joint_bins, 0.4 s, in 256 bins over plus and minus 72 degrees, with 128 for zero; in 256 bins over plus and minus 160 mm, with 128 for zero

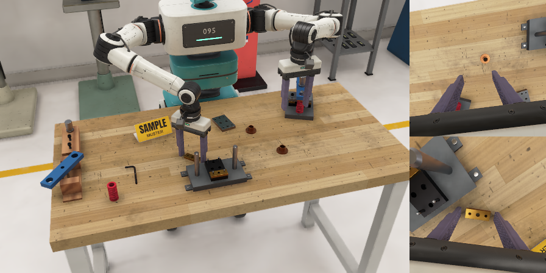R joints 106 29 -119 94 -77 68 -79, 483 -147 13, 0 0 -100, -67 -74 0, 78. L joints 102 37 -83 84 -82 105 -131, 510 210 188, 0 0 -100, 2 -100 0, 68. Torso joints 369. Base. Camera 1651 -368 976, -78 18 -59, 23 97 -1

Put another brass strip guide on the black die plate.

128 128 128 128 128 128 128 76 128 128 128 128 128 128 128 135 128 128 128 128
